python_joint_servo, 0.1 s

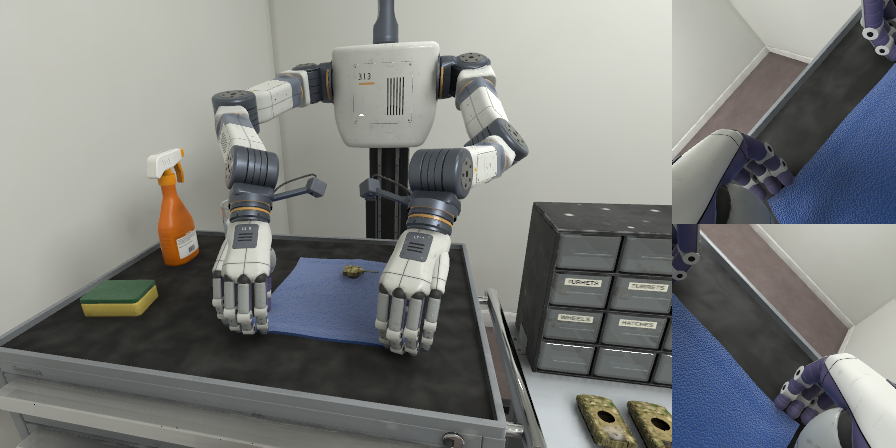R joints 80 16 -94 49 -110 44 -151, 766 -106 16, 0 0 -100, 97 22 0, 38, tips 15 20 124, 21 73 125, 4 73 125, -12 74 122, -27 76 109. L joints 63 8 -45 46 38 -59 8, 770 97 16, 1 0 -100, -96 29 0, 37, tips 15 -21 124, 21 -73 125, 4 -73 125, -12 -74 122, -28 -76 109. Torso joints 797. Base. Camera 1203 120 331, -91 -22 -35, -22 97 -4
right.servo_j([1.390, 0.278, -1.642, 0.848, -1.925, 0.773, -2.634])
right.gripper.move(0.038)
right.move_thumb(0.015, 0.020, 0.124)
right.move_index(0.021, 0.073, 0.125)
right.move_middle(0.004, 0.073, 0.125)
right.move_ring(-0.012, 0.074, 0.122)
right.move_little(-0.027, 0.076, 0.109)
left.servo_j([1.092, 0.142, -0.790, 0.795, 0.660, -1.021, 0.141])
left.gripper.move(0.037)
left.move_thumb(0.015, -0.021, 0.124)
left.move_index(0.021, -0.073, 0.125)
left.move_middle(0.004, -0.073, 0.125)
left.move_ring(-0.012, -0.074, 0.122)
left.move_little(-0.028, -0.076, 0.109)
torso.move(0.797)
base.move(0.000, 0.000, 0.000)

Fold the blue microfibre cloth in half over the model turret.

right.servo_j([1.382, 0.276, -1.644, 0.841, -1.927, 0.765, -2.636])
right.gripper.move(0.031)
right.move_thumb(0.015, 0.025, 0.124)
right.move_index(0.021, 0.068, 0.125)
right.move_middle(0.004, 0.069, 0.125)
right.move_ring(-0.012, 0.069, 0.122)
right.move_little(-0.027, 0.071, 0.109)
left.servo_j([1.092, 0.138, -0.791, 0.783, 0.661, -1.016, 0.138])
left.gripper.move(0.031)
left.move_thumb(0.015, -0.026, 0.124)
left.move_index(0.021, -0.068, 0.125)
left.move_middle(0.004, -0.068, 0.125)
left.move_ring(-0.012, -0.069, 0.122)
left.move_little(-0.028, -0.071, 0.109)
